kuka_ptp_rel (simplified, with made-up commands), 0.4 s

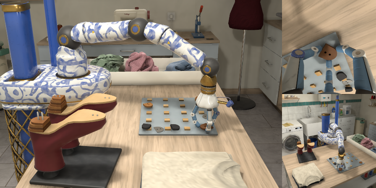R joints 17 75 -12 44 13 62 119, 646 -234 25, -1 1 -100, -83 -56 1, 44, tips 0 -30 146, 26 15 146, -26 15 146. Torso joints 591. Base. Camera 424 -1460 637, -3 93 -36, 100 3 -2

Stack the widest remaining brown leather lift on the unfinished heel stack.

PTP_REL {A1 -0.10, A2 -1.15, A3 -0.08, A4 0.75, A5 -0.04, A6 0.40, A7 -0.05}
GRIP(24.8)
SET_thumb({thumb_x 0.0, thumb_y 12.2, thumb_z -4.5})
SET_index({index_x -14.3, index_y -8.1, index_z -5.6})
SET_middle({middle_x 14.2, middle_y -9.1, middle_z -6.5})
